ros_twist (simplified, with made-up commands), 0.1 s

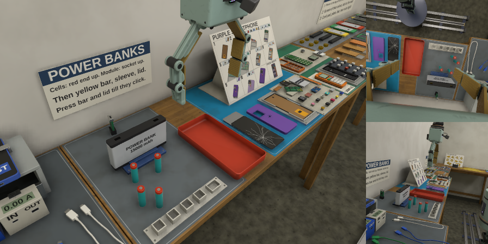R 612 346 275, 0 -2 -100, 0 100 -2, 176. Camera 248 767 597, 58 -54 -61, -67 -74 3

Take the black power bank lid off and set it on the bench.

twist: {linear: {x: 0.043, y: 0.220, z: -0.001}, angular: {x: 0.00, y: 0.00, z: 0.00}}
gripper: {position: 0.176}
